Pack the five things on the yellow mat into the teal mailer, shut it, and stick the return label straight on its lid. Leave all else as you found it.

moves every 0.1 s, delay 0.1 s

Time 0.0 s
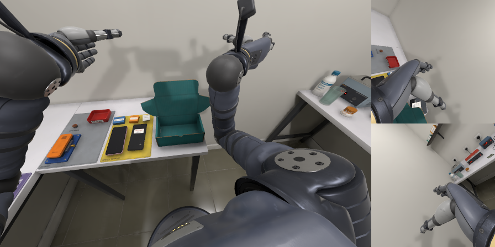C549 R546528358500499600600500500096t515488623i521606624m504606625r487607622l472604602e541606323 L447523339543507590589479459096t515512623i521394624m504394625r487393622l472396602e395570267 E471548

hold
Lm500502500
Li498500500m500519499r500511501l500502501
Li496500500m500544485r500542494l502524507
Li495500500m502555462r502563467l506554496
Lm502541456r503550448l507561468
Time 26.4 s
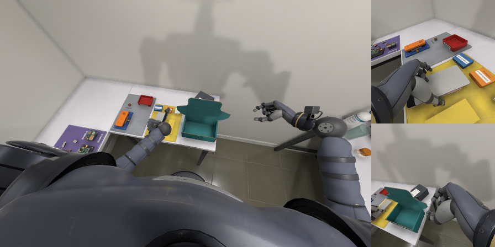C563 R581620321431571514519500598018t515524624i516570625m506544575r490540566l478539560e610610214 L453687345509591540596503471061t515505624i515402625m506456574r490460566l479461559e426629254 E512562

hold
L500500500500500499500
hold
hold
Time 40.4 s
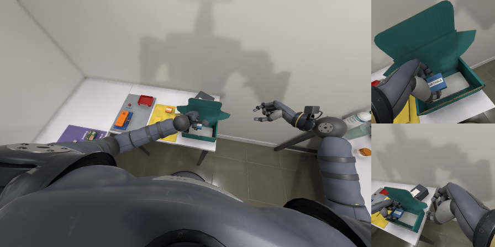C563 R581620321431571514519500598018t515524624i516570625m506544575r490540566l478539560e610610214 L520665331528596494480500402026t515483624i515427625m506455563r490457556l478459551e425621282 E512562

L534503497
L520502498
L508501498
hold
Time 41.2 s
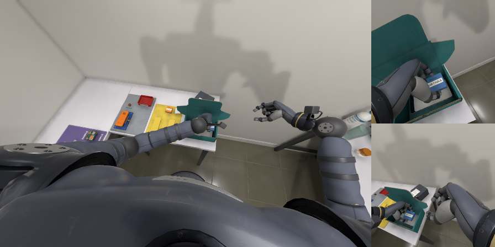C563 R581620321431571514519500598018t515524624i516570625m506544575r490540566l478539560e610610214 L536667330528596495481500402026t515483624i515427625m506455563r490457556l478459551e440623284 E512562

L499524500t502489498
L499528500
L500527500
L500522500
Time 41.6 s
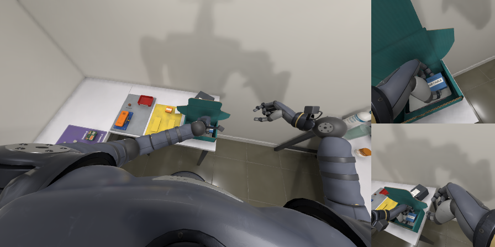C563 R581620321431571514519500598018t515524624i516570625m506544575r490540566l478539560e610610214 L536677330528596494480500402026t516483624i515427625m506455563r490457556l478459551e441624281 E512562

L500516499
L500512499e501500501
L500506500e500499503
Le499499501
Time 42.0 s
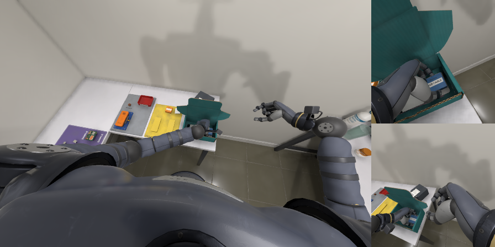C563 R581620321431571514519500598018t515524624i516570625m506544575r490540566l478539560e610610214 L536685330528596494480500402026t516483624i515427625m506455563r490457556l478459551e442625280 E512562

L499500500
hold
Lt500491499i501509499
Lt500497500i500503500
Lt500501500i500499500
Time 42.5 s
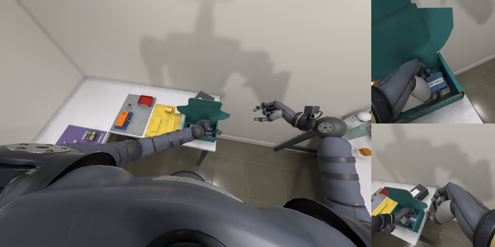C563 R581620321431571514519500598018t515524624i516570625m506544575r490540566l478539560e610610214 L536685330528596495480500402026t516483624i515427625m506455563r490457556l478459551e442625280 E512562

Lt500502500i500498500
Lt500503500i500497500
Lt500504500i500496500
Lt500506500i500492500m500501505r500502503l500501502
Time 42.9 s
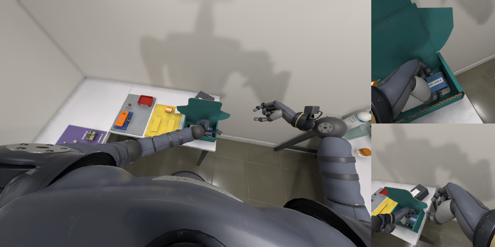C563 R581620321431571514519500598018t515524624i516570625m506544575r490540566l478539560e610610214 L536685330528596495481500402030t516485624i515424625m506455563r490457556l478459551e442625280 E512562

Lt500504500m500502507r500501503l501502505
Li500495500m500502508r500502506l500501504
Lm500500506r500501504
L500498500m500499504l500500502
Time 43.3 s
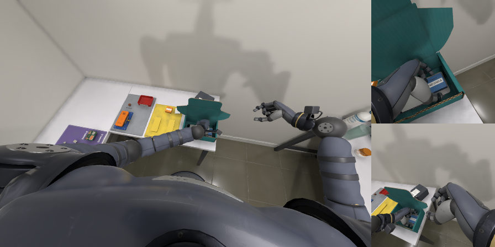C563 R581620321431571514519500598018t515524624i516570625m506544575r490540566l478539560e610610214 L536685330528596495481500402038t515490624i515417625m506457569r490458560l478460555e442625280 E512562

L499491500m500499503r500500502
L498482500t499500500r500500502
L495472500r500500502l501500502
L488465500r500500502
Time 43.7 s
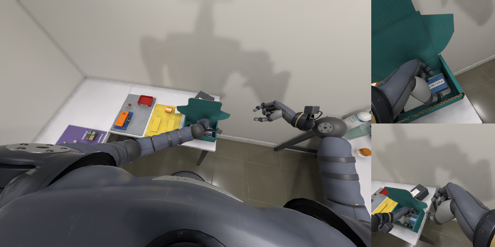C563 R581620321430571514519500598018t515524624i516570625m506544575r490540566l478539560e610610214 L536681330528596495481500402039t515491624i515416625m506457574r490459563l478460557e441624281 E512562

L474468502499501498500r500500502
L461477503499502497500l500500501e456490505
L452486504499502497500r500501501e449486502
L448492505499502497500e447483498
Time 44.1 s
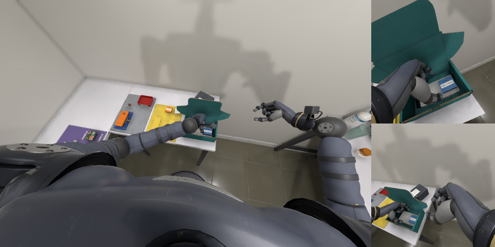C563 R581621321430570514519500598018t515524624i516570625m506544575r490540566l478539560e609610214 L525668331530595494479500402039t515491624i515416625m506456574r490459565l479460559e428622283 E512562

L447496505499502496500
L448496506499502496500
L449497508499502497500
L449499511499502497500
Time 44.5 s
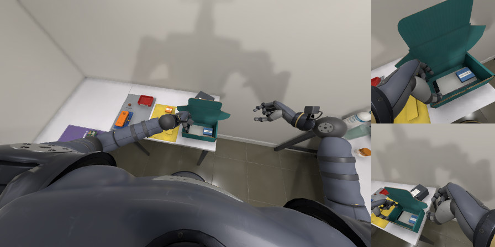C563 R581620321430571514519500598018t515524624i516570625m506544575r490540566l478539560e610610214 L503665333535593492477500403039t515491624i515416625m506456574r490460566l478460559e406613281 E512562

L449501513499501497500
L451503516499501497500e468466503
L456506524499502497500
L463509532
